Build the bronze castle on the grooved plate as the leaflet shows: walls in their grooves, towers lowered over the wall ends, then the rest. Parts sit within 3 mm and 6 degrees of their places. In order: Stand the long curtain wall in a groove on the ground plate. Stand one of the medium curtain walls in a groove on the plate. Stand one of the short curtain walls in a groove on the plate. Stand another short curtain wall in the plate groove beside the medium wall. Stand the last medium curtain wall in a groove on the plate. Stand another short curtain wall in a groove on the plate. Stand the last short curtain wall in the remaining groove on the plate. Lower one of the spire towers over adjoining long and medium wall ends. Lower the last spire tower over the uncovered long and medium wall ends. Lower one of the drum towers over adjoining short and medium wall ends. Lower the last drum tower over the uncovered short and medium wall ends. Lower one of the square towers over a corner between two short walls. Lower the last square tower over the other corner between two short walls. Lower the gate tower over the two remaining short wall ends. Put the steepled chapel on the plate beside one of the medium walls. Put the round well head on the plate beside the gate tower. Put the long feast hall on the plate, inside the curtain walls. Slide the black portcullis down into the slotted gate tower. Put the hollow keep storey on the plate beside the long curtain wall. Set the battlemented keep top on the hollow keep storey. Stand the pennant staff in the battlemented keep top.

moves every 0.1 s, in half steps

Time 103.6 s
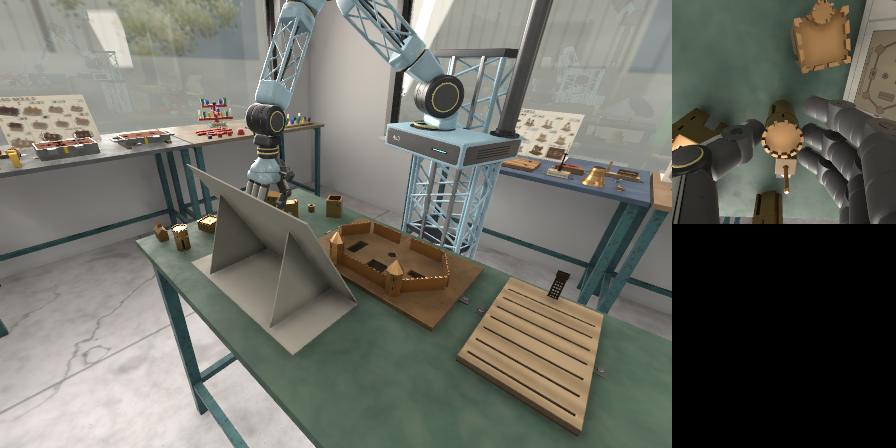C528 R447601467498600498434497425036t500469676i530527678m500528678r470527678e490437520

Rt500505498i500500499m500499499r500500499
Rt500513495i500498498m500494497r500498498
Rt500521490i500495496m500489494r500495496
Rt500521491i500493497m500486495r500493497
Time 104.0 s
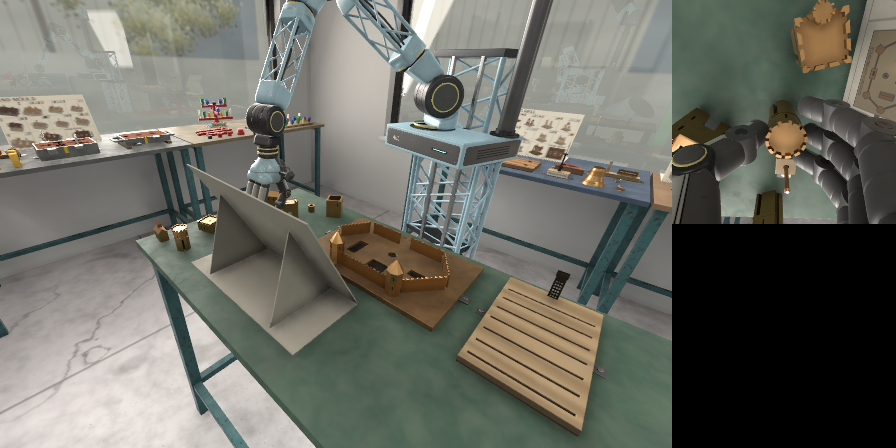C528 R447601467498600498434497425031t500473676i530522677m500528679r470522677e490437520

Rt500521492i500491498m500481494r500491498
Rt500517494m500477493
Rm500475493
Rt500516494m500474492r500497499
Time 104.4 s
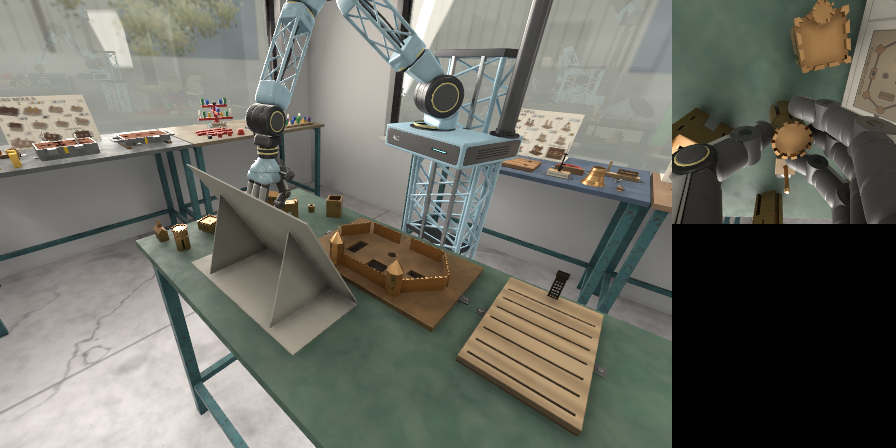C528 R447601467498600498434497425030t500478674i530512674m500531679r470512674e490437520

Ri500498500
R500496500t500517494m500474492
R502482499
R506464498500504500500
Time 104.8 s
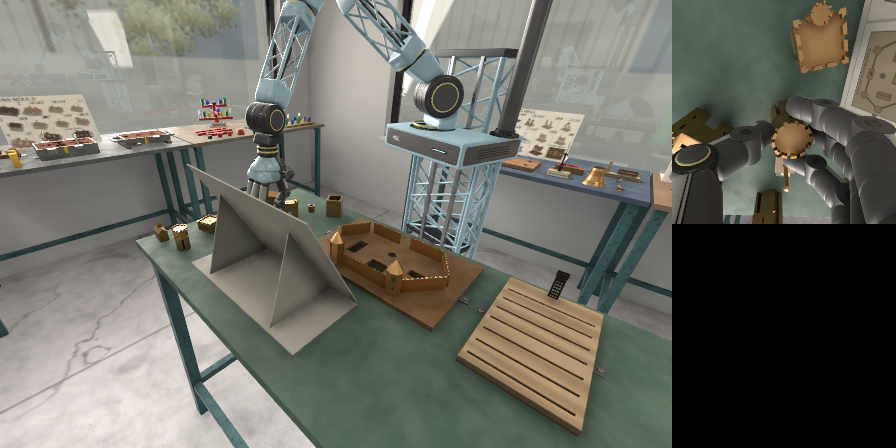C528 R447599466498600498434497425030t500479674i530511674m500532679r470511674e490437521

R526446493500520500500i500499500m500472492
R549436489501538502500
R569450482501552502500
R580468476501562502500t500518493r500498500e563454448
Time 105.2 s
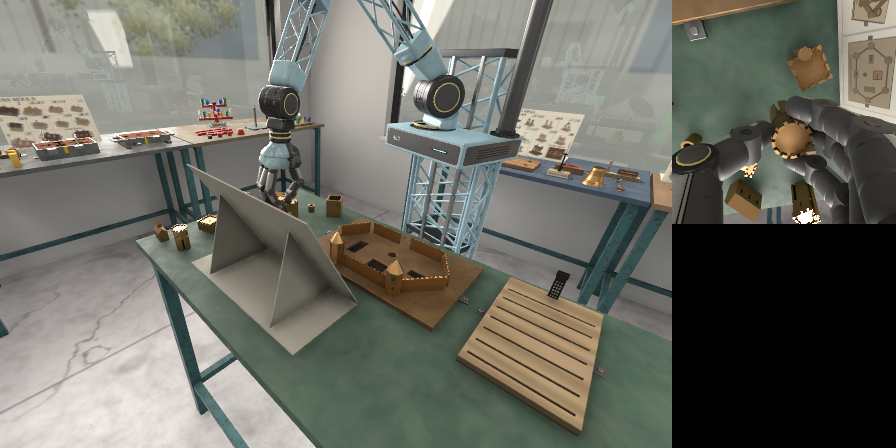C528 R458589464496600499414496449030t500479674i530510674m500531680r470511674e502425516

R584480475502566499500e562460443
R584480478500566500500i500499499m500471490e568462441
R587478478501566502500e572464443
R585478476501564502500e575468446
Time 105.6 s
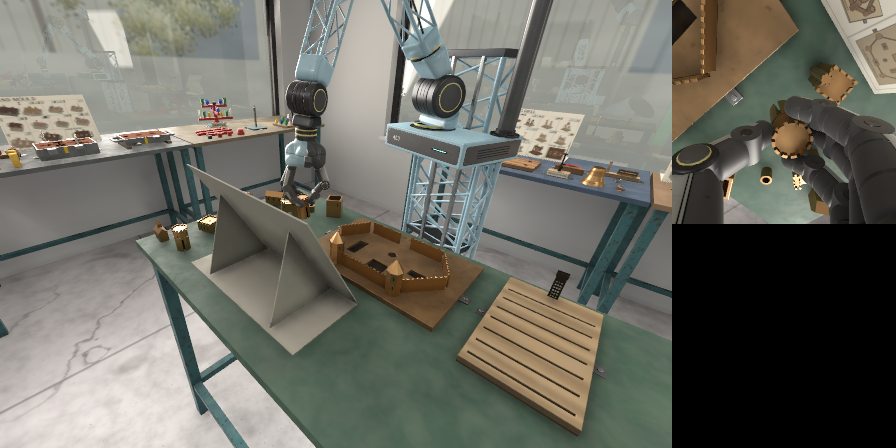C528 R474585459496600501400496491029t500479675i530509674m500532680r470509674e516417503

R581480477501562502500e574472449
R577482478501560502500e570476455
R575482480501560504500e568478462
R575482480501558504500e568480465
